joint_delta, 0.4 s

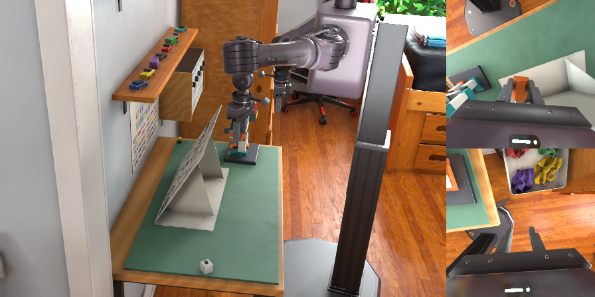R joints 91 80 -123 125 -62 -18 -60, 304 -319 140, 0 0 -100, 18 -98 0, 36. L joints 97 54 -111 132 -75 -8 -28, 329 190 220, 0 0 -100, 24 97 0, 31. Torso joints 763. Base. Camera -101 1712 954, 27 -85 -45, -94 -32 4

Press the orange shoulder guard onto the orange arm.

R501503501502498500500500 L593248480414561609466495 T499 B500500500
